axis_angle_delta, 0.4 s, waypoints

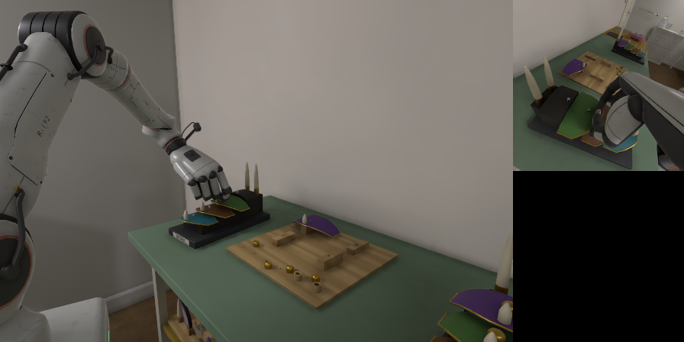R 501 457 88, 32 9 -94, 31 -95 1, 4, tips 25 48 154, 26 83 156, 9 64 89, -14 61 79, -31 59 72. Camera 227 -386 379, 42 88 -22, 90 -44 -1

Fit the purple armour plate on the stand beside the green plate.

position: 0.0 0.0 0.0; gripper: 1.2; thumb: 0.0 -0.5 0.0; index: -0.1 0.7 0.0; middle: 0.0 -0.2 1.4; ring: 0.0 -0.2 0.9; little: 0.1 -0.2 0.7
